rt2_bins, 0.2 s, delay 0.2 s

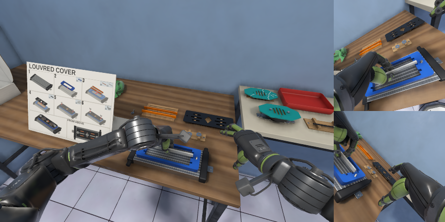R 460 -87 107, 44 22 -87, 77 41 49, 96, tips 15 -10 124, 24 103 125, 6 104 125, -10 40 66, -21 39 60. L 434 115 56, 2 -18 -98, -100 -9 0, 2, tips 15 -38 124, 23 -54 125, 7 -56 125, -10 -41 61, -22 -40 55. Base. Camera 103 24 527, 73 22 -64, 28 -96 0

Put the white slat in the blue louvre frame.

0 128 128 128 128 128 128 0 128 128 128 128 128 128 128 128 128 128 128 128 128 128 128 128 128 124 128 128 128 255 128 128 128 128 128 128 128 128 128 128 128 128 128 128 128 128 128 128
